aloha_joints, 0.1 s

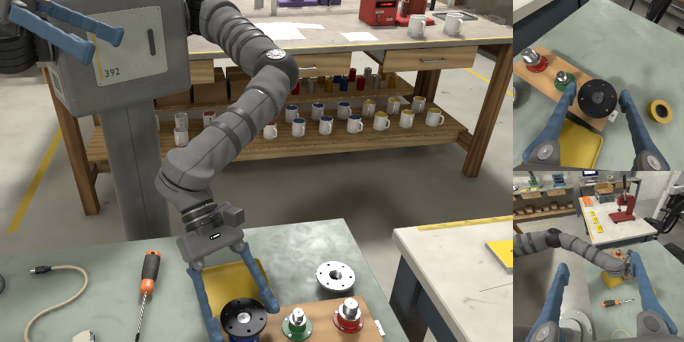R joints 64 63 -16 142 -110 86 -4, 401 -147 1277, 57 69 -44, 80 -59 10, 124. L joints 81 -1 -100 68 -163 79 61, 708 -100 901, 69 -2 -72, -3 -100 -1, 89. Camera 1068 -340 1460, -68 50 -54, 59 81 0
[1.413, -0.022, -1.740, 1.195, -2.837, 1.384, 1.060, 0.71, 1.111, 1.099, -0.278, 2.476, -1.915, 1.499, -0.076, 1.00]

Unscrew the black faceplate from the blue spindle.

[1.502, 0.018, -1.794, 1.268, -2.739, 1.321, 0.978, 0.71, 1.111, 1.099, -0.278, 2.476, -1.915, 1.499, -0.076, 1.00]
